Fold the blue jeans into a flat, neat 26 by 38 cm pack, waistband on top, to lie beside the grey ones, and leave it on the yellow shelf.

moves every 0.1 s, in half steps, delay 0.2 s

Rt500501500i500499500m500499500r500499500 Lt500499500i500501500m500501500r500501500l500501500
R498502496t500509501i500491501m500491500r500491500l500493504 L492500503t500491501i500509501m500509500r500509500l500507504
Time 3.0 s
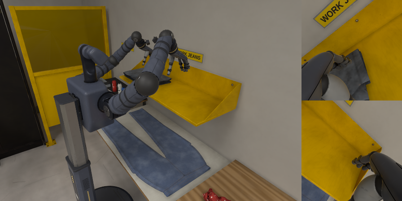C527 R539585512500600500577500564096t515488623i521606624m504606625r487607622l472604602e498570426 L501599605500600500423500436096t515512623i521394624m504394625r487393622l472396602e429601624

R498506490500502500500t500507502i500496501m500496500r500493500l500495503 L480500506t500493502i500505501m500504500r500508500l500505503e474490514
R498512482501504499500t500516503i500491502m500494500r500493500l500494503 L465500511501500499500t500483503i500509502m500507500r500507500l500505503e450480525
R496518475t500503500i500497500m500496500 L447500516t500497500i500503500m500504500r500503500l500501500e433478531
R496522466503504497500t500509501i500494501m500497500 L431502521503500497500t500492501i500505501m500503500l500502501e416478534
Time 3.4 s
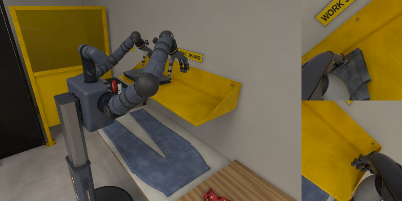C527 R539586510500600500577500564090t515495625i521600625m504601625r488599622l472599605e498571425 L498599606500600500423500436090t515505625i521401625m504400625r488401622l472401605e427601625

R497530459501506496500t500496498i500501499m500498500 L420506527503500497500t500505498i500499499m500502500e397478535
R498534455501508496500t500504500i500498500m500497500 L415510530503502497500t500496500i500502500m500503500e384480531
R498536455503508497500t500513500i500493500m500494500 L415512533t500488500i500506500m500505500e382486524
R500538456503508497500t500496500i500501500m500499500 L415514536500500497500t500503499i500499499m500499500l500499500e395506520
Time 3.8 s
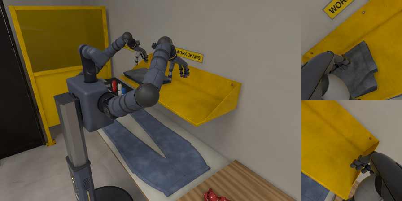C527 R538592502503600502580497561079t515501625i521595626m504597625r488597622l472597606e499579418 L483600612502600503423503436079t515499625i521405626m504404625r488403622l472404607e409596632

R503540459500506497500t500492499m500502500 L417516537501500496500i500496499m500498500e404526518
R504540460500506497500i500505499 L419520540t500510499e409534513
R504542460501508496500 L424520544503500497500
R506546462503508497500 L424522547503500497500
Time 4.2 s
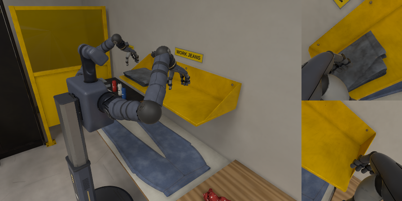C527 R538600493505600504583494556080t515500625i521595626m504595625r488597622l472597606e501593411 L465604619505600504423507436080t515500624i521405625m504404625r488403622l472404607e386597637

R507548463501506499500 L427524550
R509550464500504497500 L430528549501498499500
R509550467500502497500e547626546 L433534552504496498500
R509550467500500497500e520602535 L434538553
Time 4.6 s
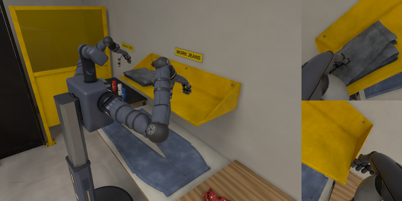C527 R540611484508599506585490551083t515498624i521596625m504596625r488597622l472597606e513624414 L447610631507600506424509436083t515502624i521404625m504404625r488403622l472404607e361608637

R507550466e493580510 L434540551501498499500
R504550466500502497500e477570498 L434544548503496497500
R506552467e472568495 L435548546503496497500
R509552470500502497500e467564497 L441550546501496499500
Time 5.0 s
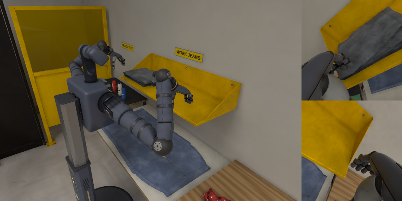C527 R542621478510599507585488551083t515498624i521596625m504596625r488597622l472597606e515640418 L435617641509599507425511435083t515502624i521404625m504404625r488403622l472404607e347615633

R509552473500502497500e462558494 L447554549501498499500
R510552474500502497500e453552486 L450558551503498497500
R509552476e447546481 L448560550503496497500
R508552477500500497500e444544484 L450558549503496497500
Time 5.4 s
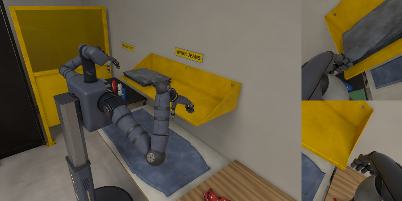C527 R543632472512599508586486550083t515498624i521596625m504596625r488597622l472597606e508655417 L422629652510599509426514434083t515502624i521404625m504404625r488403622l472404607e330621622

R508552477501502496500e441542487 L452560549
R509548481e446534485 L461558545501498499500
R511540485e453522483 L469550539501496499500
R508532488501500499500e461516489 L477538531
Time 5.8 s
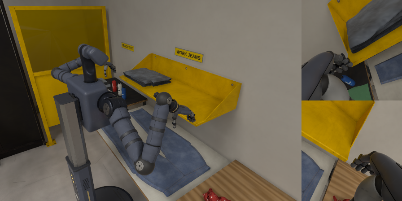C527 R546645466514599508586483549083t515498624i521596625m504596625r488597622l472597606e493666413 L411643664512599511428516432083t515502624i521404625m504404625r488403622l472404607e318624610

R505524491 L484530523501498499500
R503514494 L491518513
hold
L499500501
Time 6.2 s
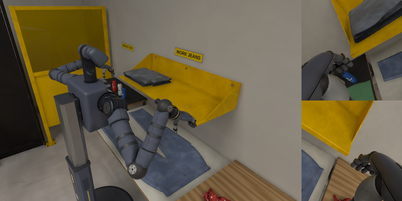C527 R547650464515598509586483548083t515498624i521596625m504596625r488597622l472597606e487670412 L407650669513599512430517431083t515502624i521404625m504404625r488403622l472404607e316624607

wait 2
R499502501 L500502500
R499508501e500508500 L500508500e500504500
R500518500e500518500 L500518500e500514500
R501526499e500526500 L500526500e500526500
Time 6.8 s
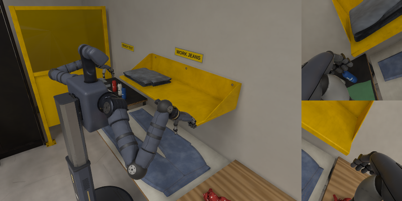C527 R547650465515598509586483548083t515498624i521596625m504596625r488597622l472597606e487670412 L407650669513598512430517431083t515502624i521404625m504404625r488403622l472404607e316624607

R500534500e500534500 L500532500e500536500
R500542500e500542500 L500542500e500540500
R500548500e497548500 L500550500e499544499
R500554500e493552502 L500554500e499544499
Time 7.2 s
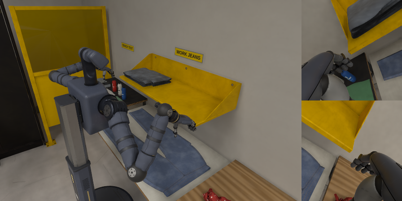C527 R547656465515598509586483548083t515498624i521596625m504596625r488597622l472597606e487675412 L407656669513598512430517431083t515502624i521404625m504404625r488403622l472404607e316629607

R500552500e494550503 L500550500e499544499
R500546500e499544501 L501546499e500544500
R500540500e500540500 L501540499e500542500
R500538500e501538499 L500538500e500540500
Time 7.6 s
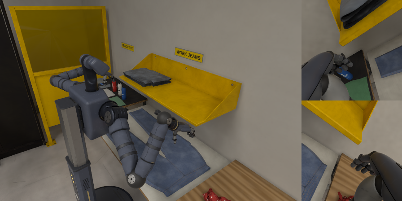C527 R547667465515598509586483549083t515498624i521596625m504596625r488597622l472597606e486686412 L407667669513599512430517431083t515502624i521404625m504404625r488403622l472404607e316639607

R500540500e501540499 L500540500e500540500
R500542500e500544500 L500544500e500544500
R500540500e501542501 L500540500e500542500
R500538500e503540500 L500538500e500540500
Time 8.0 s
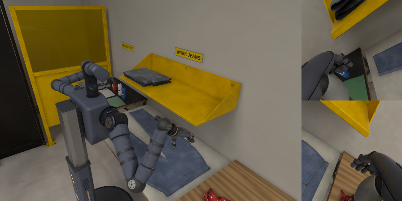C527 R547676465515598509586483548083t515498624i521596625m504596625r488597622l472597606e486695412 L407676669513599512430517431083t515502624i521404625m504404625r488403622l472404607e316648607

R500542500e500542500 L500542500e500542500
R500542500e500540500 L500542500e500542500
R500542500e499542499 L500542500e500540500
R500540500e501540499 L500540500e500542500
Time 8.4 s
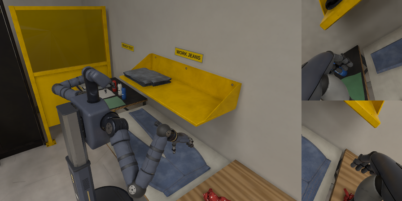C527 R547685465515598509586483548083t515498624i521596625m504596625r488597622l472597606e486704412 L407685669513599512430517431083t515502624i521404625m504404625r488403622l472404607e316657607

R500542500e500542500 L500540500e500544500
R500542500e499542501 L500542500e500542500
R500540500e500540500 L500540500e500540500
R500540500e501540499 L500540500e500540500
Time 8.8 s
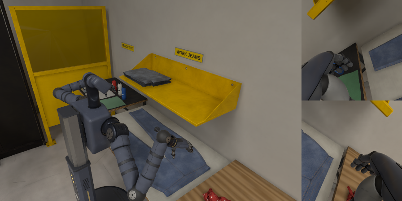C527 R547694465515598509586483548083t515498624i521596625m504596625r488597622l472597606e486713412 L407694669513598512430517431083t515502624i521404625m504404625r488403622l472404607e316666607

R500542500e500542500 L500542500e500542500
R500540500e500542500 L500542500e500542500
R500538500e503540500 L500538500e500540500
R499540499e503542500 L499540499e500542500
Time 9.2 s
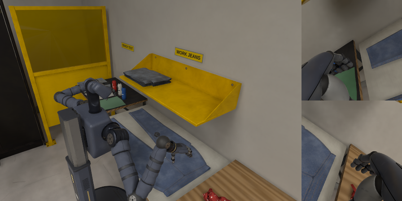C527 R547703465515598509586483548083t515498624i521596625m504596625r488597622l472597606e486722412 L407703669513599512430517431083t515502624i521404625m504404625r488403622l472404607e316675607

R501544499e500544500 L500542500e500546500
R500544500e500542500 L500544500e500544500
R500540500e503540500 L500540500e500542500
R500532500e507536498 L500532500e501544501
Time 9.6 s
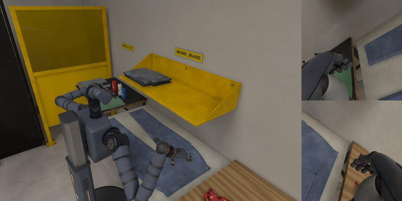C527 R547712465515598509586483548083t515498624i521596625m504596625r488597622l472597606e486731412 L407712669513599512430517431083t515502624i521404625m504404625r488403622l472404607e316684607

R500522500e507526498 L500522500e503536503
R500514500e504516498 L500516500e501520501
hold
hold
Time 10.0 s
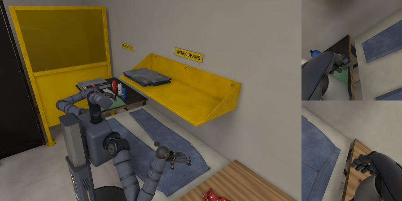C527 R547719465515598509586483548083t515498624i521596625m504596625r488597622l472597606e487739412 L407719669513598512430517431083t515502624i521404625m504404625r488403622l472404607e316693607

hold
hold
R500502500 B500500499
B502500489
B504500472
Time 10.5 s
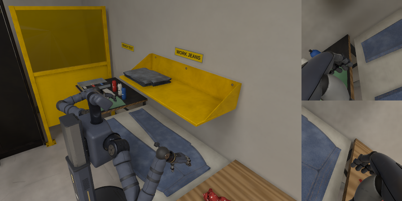C527 R547720465515598509586483548083t515498624i521596625m504596625r488597622l472597606e487739412 L407720669513599512430517431083t515502624i521404625m504404625r488403622l472404607e316694607

R501502499 L506500500 B507500455
B508500445
R500502497 B509500443
B508500449
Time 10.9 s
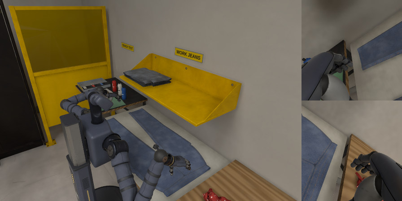C527 R544720453516598507590483540083t515498624i521596625m504596625r488597622l472597606e478740405 L425720669514598510423517438083t515502624i521404625m504404625r488403622l472404607e331694619

B505500464
R500500503 B502500483
L494500500
R500498503
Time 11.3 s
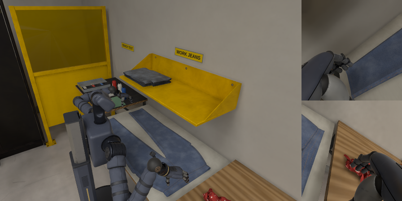C527 R539720437517598505594483528083t515498624i521596625m504596625r488597622l472597606e468740399 L448720667515599509416517448083t515502624i521404625m504404625r488403622l472404607e345694627

hold
hold
L500500500
hold
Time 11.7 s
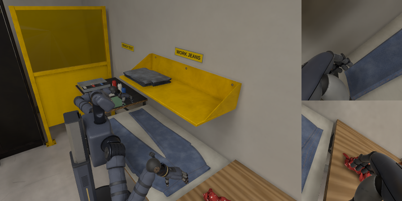C527 R538720437517598505594483528083t515498624i521596625m504596625r488597622l472597606e468740399 L448720667515599509416517449083t515502624i521404625m504404625r488403622l472404607e346694628

hold
hold
hold
hold
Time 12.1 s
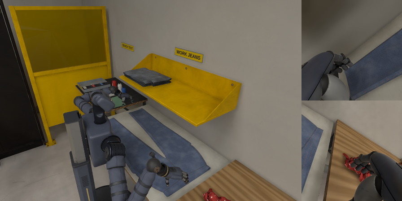C527 R538720437517598505594483528083t515498624i521596625m504596625r488597622l472597606e468740399 L448720667515599509416517449083t515502624i521404625m504404625r488403622l472404607e346694627

Re513512512
Re522520520
Rt500501500i500498500m500498500r500499500l500502499e524520525 Lt500498500i500503500m500502500r500502500l500502501
R506500505t500510500i500494500m500490500r500490500l501495502e526514522 L503500503t500490500i500507500m500510500r500510500l500505502
R512500517r500489500l501494503e526504513 L506500508t500494500m500505500r500510500
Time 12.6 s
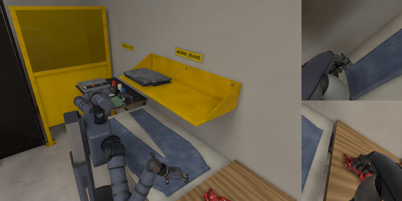C527 R538720437517598505594483528083t515498624i521596625m504596625r488597622l472597606e471742401 L448720667515599509416517449083t515502624i521404625m504404625r488403622l472404607e346694627

R522502529499500501500t500504500i500494500m500495500r500496500l501493503 L512502517499498501500t500496500i500507500m500505500r500505500l500504501
R533502538499498501500i500498500r500498500l500495502 L516502523i500502500m500501500r500502500l500503501
R543504551500498503500t500506500i500496500m500498500r500499500 L522504529497498503500t500492500i500505501m500503500
R550506560500498503500t500499500i500499500m500499500 L525508534499498504500t500497500i500502500l500501500
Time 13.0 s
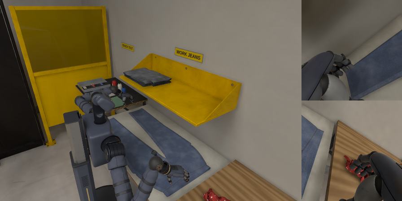C527 R542720441516599505594483528067t515506625i521588625m504587625r488588622l473590609e476743404 L450720670514599508416516448068t515495624i521412625m504411625r488412622l472410609e347694629

R553510566499498504500t500506500i500495500m500498500l500499500 L528512537499498504500t500493500i500505500m500502500r500501500
R555514567t500499500i500499500m500499500 L528514540499496504500t500501500i500499500
R555516567499498501500 L527516539i500499500
R554518569500496503500 L527518539499498501500
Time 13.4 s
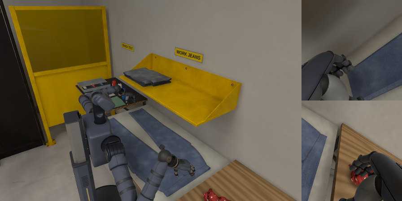C527 R554722456512599504595487530061t515509625i521585625m504585625r488587622l473588610e486730400 L456722678511599507417513446059t515489625i521416625m504414625r488414622l472412609e356693636

R549518562 L525520537499498501500
R545518555501498501500m500501500 L524520533497496503500
R543520551500498503500e545470520 L521520530
R546522556e557526553 L523522535500498503500
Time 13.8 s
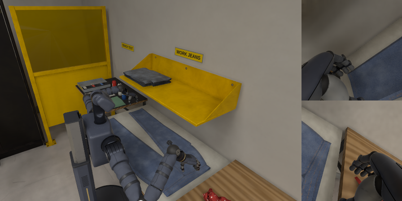C527 R564726468510599503594490532063t515508625i521585625m504585625r488587622l472588609e494717398 L461726685509599505417511445062t515491625i521415625m504414625r488414622l472412609e362693639

R549526565500498503500e562556574 L527526539499496504500
R552528567e557550577 L530528538499496504500
R551530566499498501500 L528530540499498504500
R549530565500496503500 L526530540499498501500
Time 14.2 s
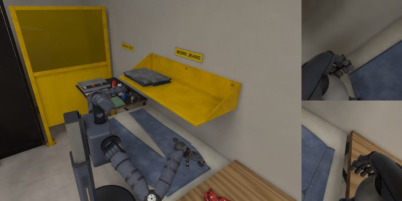C527 R574731480507600503594493533063t515508625i521585625m504586625r488587622l472588609e505719408 L466731693506600504419508442062t515491625i521415625m504414625r488414622l472412609e370693642

R549532565499496504500 L526532540499496501500
R549536562499498504500 L527536541499498504500
R548540560499498504500 L528540540497500506500
R546544559499498504500 L527544539497500506500
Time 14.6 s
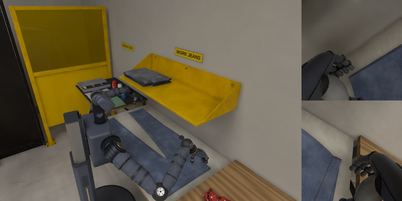C527 R585738494504600501593496535063t515508625i521585625m504586625r488587622l472588609e516726425 L472738702504600503420505441062t515491625i521415625m504414625r488414622l472412609e380694646

R545548555497498506500 L525548537497500506500
R542552552497498506500 L523552537497500506500e564510505
R540554551499498504500 L523554535496498504500
R533550544497498503500 L520544532497498503500
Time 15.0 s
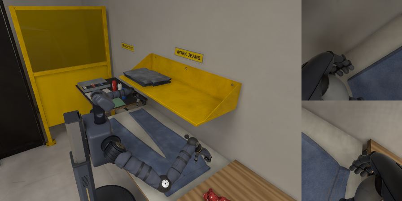C527 R595749508498600499593502537063t515508625i521585625m504586625r488587622l472588609e523729444 L478750711499600499419498441062t515491625i521415625m504414625r488414622l472412609e397697648

R527542533499500501500 L515538525499500504500
R519530523500500503500 L511528518
R515520516 L509520511
R507510510 L505510507500500500500
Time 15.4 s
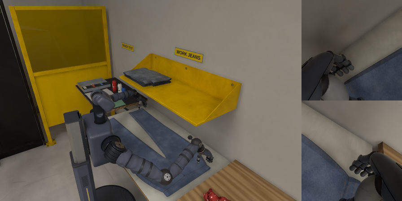C527 R601759516495600498592505538063t515508625i521585625m504586625r488587622l472588609e525730454 L482759716496600497420495441062t515491625i521415625m504414625r488414622l472412609e410701647

hold
hold
hold
R499504499 L500504500
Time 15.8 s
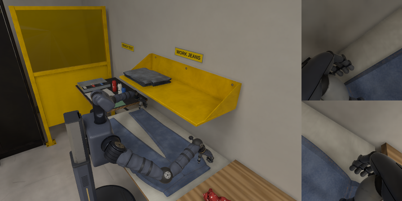C527 R602760517495600498592505538063t515508625i521585625m504586625r488587622l472588609e525730456 L482760717496600497420495441062t515491625i521415625m504414625r488414622l472412609e412702647

R500510500 L500510500
R500514500 L501514499
R499518501 L501518499
R500520503 L501520499
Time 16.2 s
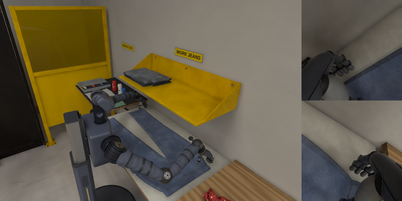C527 R602761517495600498592505538063t515508625i521585625m504586625r488587622l472588609e525730456 L482761717496600497420495441062t515491625i521415625m504414625r488414622l472412609e412702647

R500520503 L500520500
R500516500 L500516500
R500512500 L501512499
R500506500
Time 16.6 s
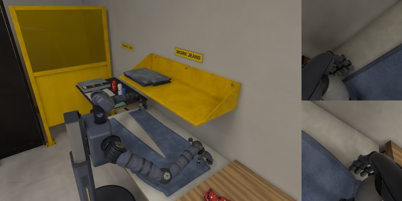C527 R602766518495600498592505538063t515508625i521585625m504586625r488587622l472588609e524732456 L483766717496600497420495441062t515491625i521415625m504414625r488414622l472412609e413704646

hold
hold
R500504500 L500504500
R500506500m500499500 L500506500
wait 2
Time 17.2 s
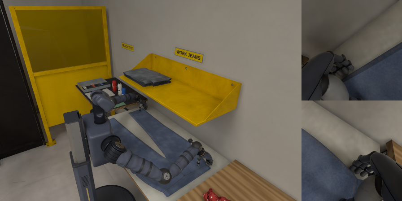C527 R602767518495600498592505538063t515508625i521585625m504586625r488587622l472588609e524732456 L483767717496600497420496441062t515491625i521415625m504415625r488414622l472412609e414705646

Rt500504500i500494500m500495500r500495500l500495500 Lt500496500i500505500m500505500r500505500l500506500
hold
Rt500504500m500495500r500495500 Lt500496500i500505500r500505500l500505500
Rt500504500i500495500m500495500r500495500l500496500 Lt500496500i500505500m500505500r500505500l500505500
Rt500504500i500495500m500495500r500495500l500496500 Lt500496500i500505500m500505500r500505500l500505500
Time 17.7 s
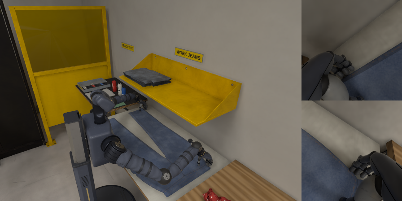C527 R602767518496600499592504538055t515511625i521581625m504581625r488582622l473583609e524732456 L483767717497600498420496441055t515488625i521418625m504419625r488419622l472418609e414705646

Rt500504500i500495500m500495500r500495500l500496500 Lt500496500i500505500m500505500r500505500l500505500
Rt500504500i500495500m500495500r500495500l500496500 Lt500496500i500505500m500505500r500505500l500505500
Rt500504500i500495500m500496500r500495500l500496500 Lt500496500i500505500m500505500r500505500l500505500
Rt500505500i500495500m500496500r500495500l500496500 Lt500496500i500505500m500505500r500505500l500505500
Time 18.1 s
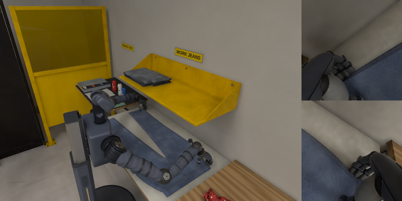C527 R602767518496600499592505538048t515515625i521578625m504576625r488576622l472578609e524732456 L483767717497600497420496441047t515485625i521421625m504424625r488424622l472423609e414705646

Rt500505500i500495500m500496500r500495500l500496500 Lt500495500i500505500m500505500r500505500l500505500
Rt500505500i500495500m500496500r500495500l500496500 Lt500495500i500505500m500505500r500505500l500505500
Rt500505500i500495500m500496500r500494500l500495500 Lt500495500i500505500m500505500r500505500l500505500
Rt500506499i500495500m500496500r500494500l500495500 Lt500494500i500505500m500505500r500505500l500505500
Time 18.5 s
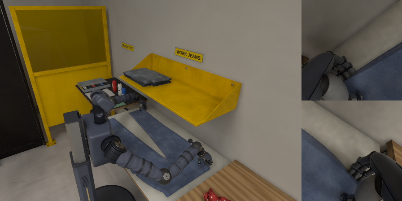C527 R602767518496600499592505538038t515519625i521574625m504571625r488570622l472573609e524732456 L483767717497600497420496441038t515481625i521425625m504431625r488431622l472430609e414705646

Rt500506499i500495500m500496500r500494500l500495500 Lt500494500i500505500m500505500r500505500l500505500
Rt500506500i500495500m500496500r500494500l500494500 Lt500493499i500505500m500505500r500505500l500505500
Ri500494500m500496500r500494500l500494500 Lt499493499i500505500m500505500r500505500l500505500
Rt500504500i500494500m500496500r500494499l500494500 Lt499493499i500505500m500505500r500505500l501505500
